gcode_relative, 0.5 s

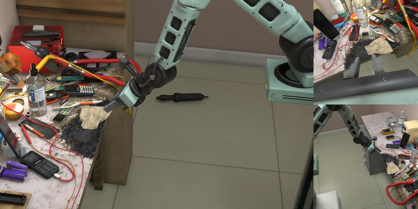R 782 -36 884, 69 -16 -71, -22 -98 1, 34. Camera 527 1254 1860, 7 -80 -59, -99 -12 4

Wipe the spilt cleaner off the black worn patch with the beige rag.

G91 G1 X52.3 Y-61.8 Z-43.1 A2.7 B7.8 C0.2 S34.0
